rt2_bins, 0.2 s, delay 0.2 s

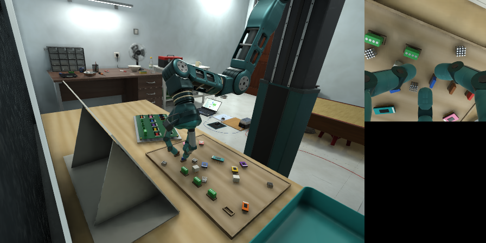R 454 123 81, 0 -1 -100, 11 -99 1, 27, tips 0 -21 152, 19 11 152, -19 11 152. Base. Camera 681 582 400, -40 -83 -39, -91 41 7

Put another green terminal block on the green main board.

0 119 168 122 128 128 137 209 128 128 128 128 128 128 128 128 128 128 128 128
